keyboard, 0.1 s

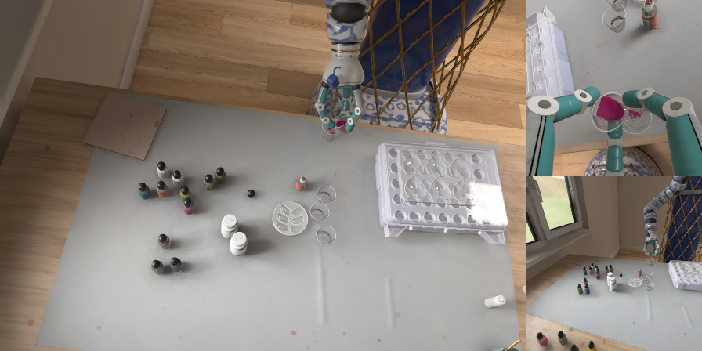R 252 864 528, 8 76 -65, -56 57 60, 32, tips 0 -26 147, 16 10 144, -23 14 147. Camera 944, 8 91 41, 100 -9 0

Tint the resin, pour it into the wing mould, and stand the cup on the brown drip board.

> x15
